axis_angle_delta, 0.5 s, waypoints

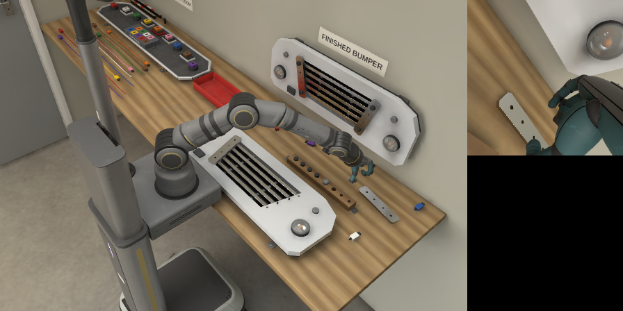R 555 -379 101, -4 -25 -97, 99 -15 -1, 31, tips 12 9 91, 13 69 92, 5 37 62. Base. Camera -377 -865 1162, 44 56 -70, 78 -62 0

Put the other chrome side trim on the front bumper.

position: 4.0 -0.7 -6.4; rotation: -0.93 -0.04 -0.37 1.9; gripper: 3.1; thumb: 0.0 0.0 0.0; index: 0.0 0.0 0.0; middle: 0.0 0.0 -0.1
base: 0.0 0.0 0.0
